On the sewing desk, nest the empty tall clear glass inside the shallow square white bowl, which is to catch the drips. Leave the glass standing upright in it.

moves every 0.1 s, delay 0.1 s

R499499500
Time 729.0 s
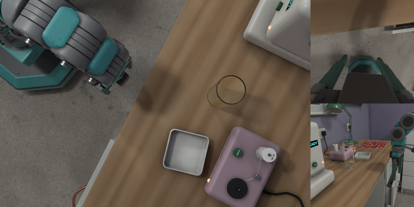C586 R475726282500600500437500423080e425661313

R500496500499500499500
R501492501498499497500
R503484503496498493500
R507476504494497490500
R510471505493497488500
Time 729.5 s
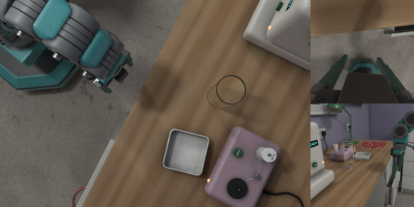C586 R477719284509599494439501421080e420658318

R514469504492497485500
R518468502490496484500
R521470502490496484500
R524472500490496484500
R525473498490496483500
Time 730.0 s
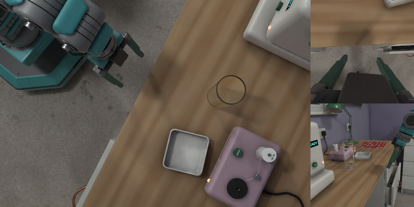C586 R488703285537591480446503416080e410653327

R528477497490496483500
R531480496490496484500
R535481494490496484500
R536483492491496483500
R539486491491495483500
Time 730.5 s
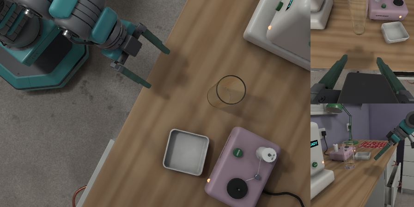C586 R506692282564571469453503412080e408654331

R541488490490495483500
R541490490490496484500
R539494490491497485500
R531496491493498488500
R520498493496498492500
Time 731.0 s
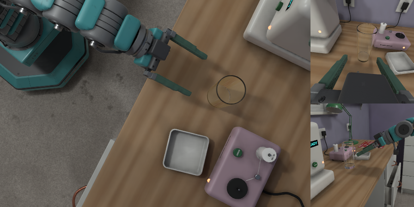C586 R528688278581546465460500408080e415659328

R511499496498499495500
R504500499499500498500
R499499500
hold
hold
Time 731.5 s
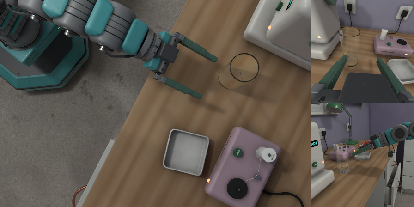C586 R531688277583542465461500408080e417660327

hold
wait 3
R502499504500499500500
R507500510500498500500
R517501513500497500500
R527502512500497499500
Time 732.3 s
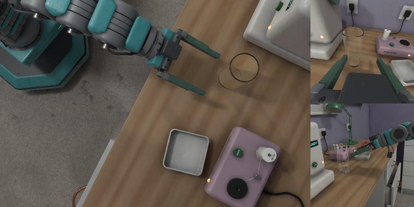C586 R535688280584543467463500407080e420661327

R532503506500497499500
R533504498
R528505493
R521502493499499499468
R515502494
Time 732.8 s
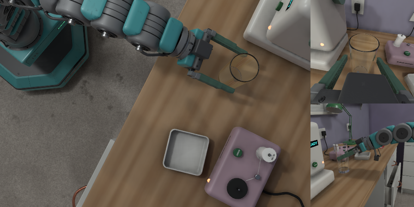C586 R552691280585543469466500406080e435667323

R510501495
R505499498
hold
R499499500
hold
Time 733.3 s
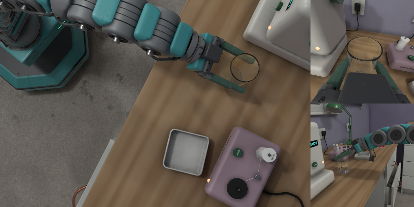C586 R555692279585542470467500406062e438668322

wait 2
R499493500
R499485499
R498474500
R498467500
R498470500
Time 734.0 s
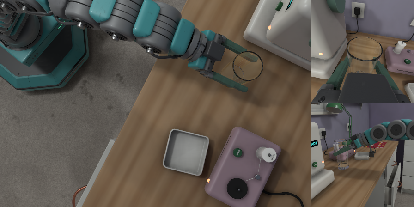C586 R555682279585543470466500406062e439667321

R499480499500500499500
R499489500
hold
hold
hold
hold
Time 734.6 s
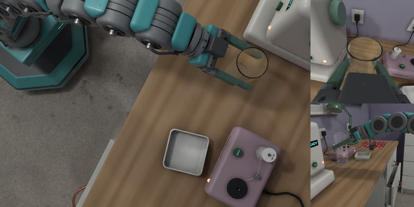C586 R555677279585542470466500406062e440667320

hold
R498497500
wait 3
R496498495500501500500
R492498489500502500500
R486498479500504500500
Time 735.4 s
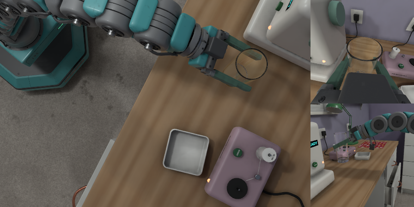C586 R553677276585542468465500406062e439666319

R480498469500505500500
R474498460500507500500
R471498456500508500500
R471498456500508500500
R471498455500508500500
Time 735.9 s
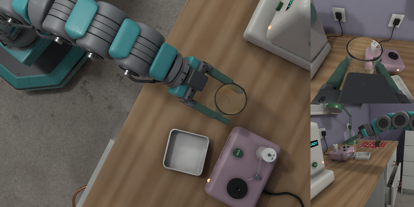C586 R540677255580542458454500411062e432665312

R471498455500508500500
R471499456500508499500
R474502460500508499500
R478505468500506500500
R486508479500504501500
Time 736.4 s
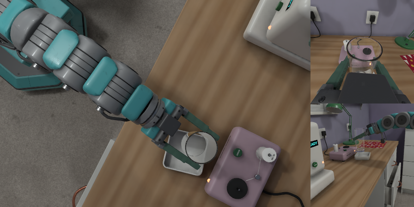C586 R527678232574542447442500419062e426665304

R492508490
R496505497500501500500
hold
hold
hold
R500504499
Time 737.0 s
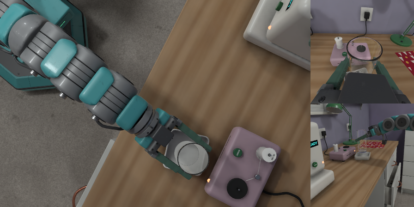C586 R525681230573542446440500420062e426665303

R500511500
R500517500
R499518500
R499515500
R499508501
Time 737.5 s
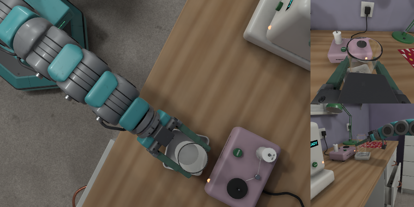C586 R525690229573542446440500420062e425667304

R498502501
hold
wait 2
R499500499500500500519
hold
hold
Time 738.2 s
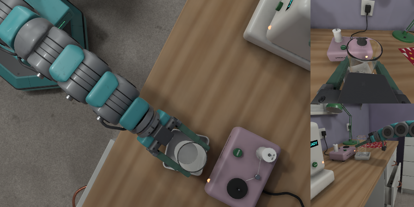C586 R525691230573542446440500420066e425667304

R499500500
hold
hold
R497498501
R494498504
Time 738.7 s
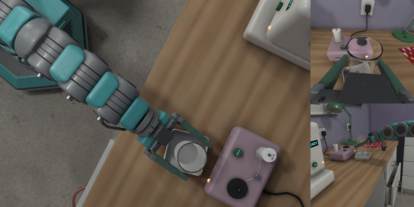C586 R525691230573542446440500420080e425667304

R487496509
R480494515
R474493519
R469492522
R468493523501500500500
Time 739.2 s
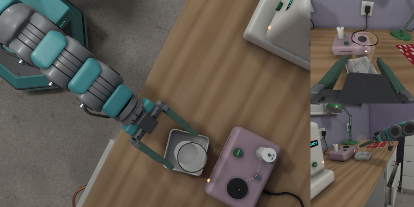C586 R513688238573542446440500420080e413661313

R472493520
R478495516
R486496510
R492497505
R496499502
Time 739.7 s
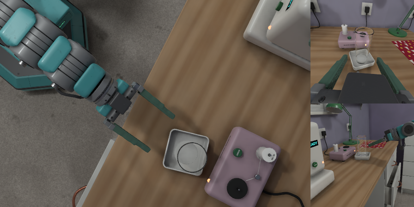C586 R503686246573542446440500420080e403658320

R498500500
hold
hold
hold
hold
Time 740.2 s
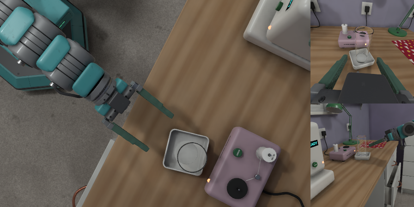C586 R503686246573542446440500420080e403658320

hold
hold
hold
hold
hold
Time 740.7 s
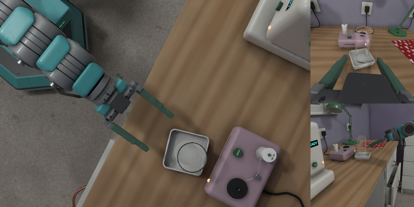C586 R503686246573542446440500420080e403658320

done
